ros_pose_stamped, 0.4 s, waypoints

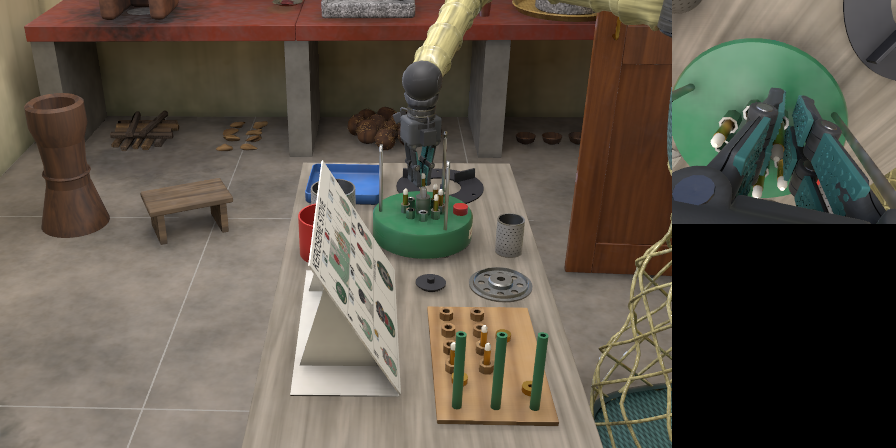R 652 -297 132, 0 0 -100, -98 -17 0, 11. Camera 1159 1412 943, -16 -87 -47, -98 19 -2
pose: {position: {x: 0.6519, y: -0.2967, z: 0.1319}, orientation: {x: 0.766, y: -0.643, z: 0.000, w: 0.002}}
gripper: {position: 0.0107}

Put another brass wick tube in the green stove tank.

pose: {position: {x: 0.6519, y: -0.2965, z: 0.1215}, orientation: {x: 0.766, y: -0.643, z: 0.000, w: 0.002}}
gripper: {position: 0.0000}
